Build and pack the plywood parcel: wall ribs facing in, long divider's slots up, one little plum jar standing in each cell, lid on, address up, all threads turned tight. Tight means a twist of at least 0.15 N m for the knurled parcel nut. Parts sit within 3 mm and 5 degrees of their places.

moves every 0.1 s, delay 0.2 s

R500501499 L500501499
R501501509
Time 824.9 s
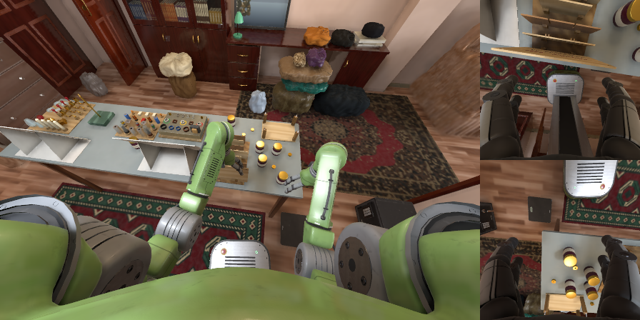C558 R573667316500600500400500502126t518426647i518574647m482574647r482426647e553629245 L486667338500600500600500498126t518574647i518426647m482426647r482574647e461623267

R503501524500499500500e506492523
R505501536500498500500e509488533
R506501543e510490540
R505501537501499500500e508495535
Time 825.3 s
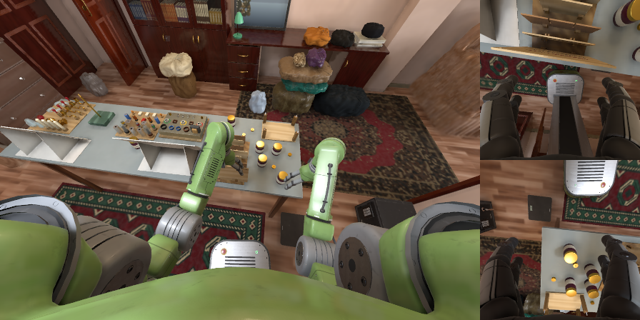C558 R574668324500600499400500500126t518426647i518574647m482574647r482426647e555627253 L487668338500600500600500498126t518574647i518426647m482426647r482574647e462623267

R503499524e505496522
R501499510 L499500498
hold
hold
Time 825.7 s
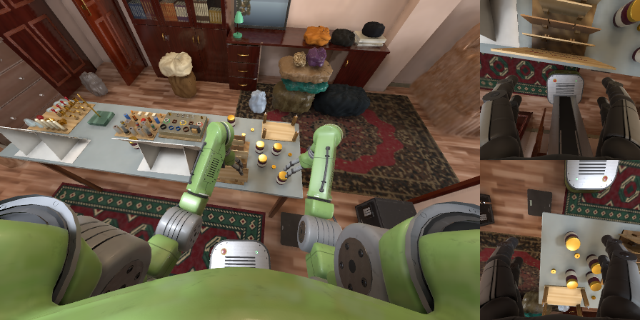C559 R575667335500600499400500499126t518426647i518574647m482574647r482426647e557625262 L486667338500600500600500498126t518574647i518426647m482426647r482574647e461623266

hold
R500501500
hold
hold
